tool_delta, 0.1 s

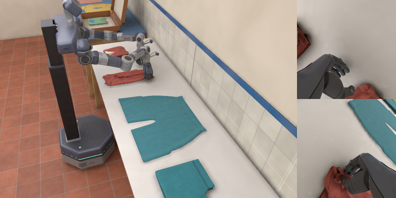R 22 1209 1852, -7 97 23, 32 24 -92, 1, tips 16 43 121, 21 58 124, 4 58 124, -12 55 122, -27 57 110. L -33 1178 2029, 18 81 -55, 26 -58 -77, 35, tips 15 -21 124, 21 -72 125, 4 -72 125, -13 -72 122, -28 -74 109. Base. Camera 1226, 1 62 79, 100 -1 0

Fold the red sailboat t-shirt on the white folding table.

R500501498513499500499t501507498i500493497m500497499r500500500l500500500 L499504503504500500501t500500500i500501500m500501500r500500500l500500500 B500500500
